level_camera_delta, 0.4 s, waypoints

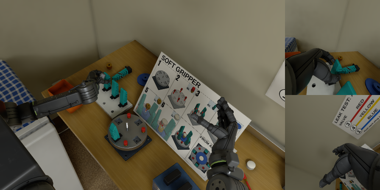R 167 555 399, -55 -17 82, 81 15 57, 81, tips 13 -10 103, 18 89 104, 3 90 105, -11 90 102, -24 88 86. L -165 906 820, 58 63 52, 67 0 -74, 38, tips 13 -14 105, 20 -64 105, 6 -64 106, -8 -34 56, -18 -33 50. Base. Camera 998, 0 78 62, 100 0 0

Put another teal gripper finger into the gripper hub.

R500500500 L506507504500500500501t500500500r500500499l500500499 B500500500
